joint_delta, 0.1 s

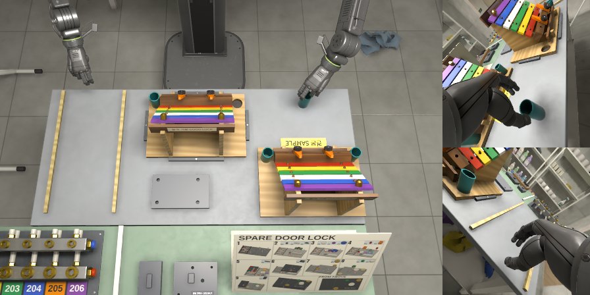R joints -17 72 -3 115 49 -39 22, 449 -373 91, 10 0 -100, 98 20 10, 30, tips 13 18 104, 20 61 105, 5 61 106, -8 34 56, -18 33 50. L joints 82 73 -105 86 120 -38 -50, 513 382 105, 0 -1 -100, -71 70 0, 53, tips 13 -7 105, 20 -72 105, 5 -72 105, -8 -34 55, -18 -33 50. Torso joints 762. Base. Camera 1126 77 1246, -34 1 -94, 1 100 0

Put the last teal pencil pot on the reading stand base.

R499500501500500500500499t500500500i500499500m500500500r500500500l499500500 L490496503488509504484501t500500499i499500500m500500500l500500500 B500500500
